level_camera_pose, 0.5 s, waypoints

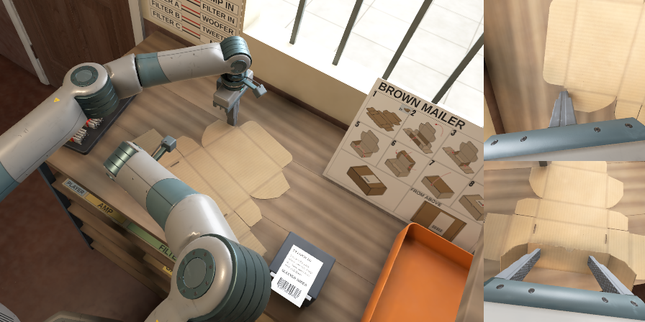R -86 861 450, 26 94 23, 67 0 -75, 120. L 57 875 723, 5 100 4, -52 6 -85, 0. Base. Camera 888, 8 83 55, 100 -10 0
R478715362526594523567500425120 L514719431505600504448506415000 B500500500

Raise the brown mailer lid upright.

R478718362526594523566500425120 L513711430502600502448503415000
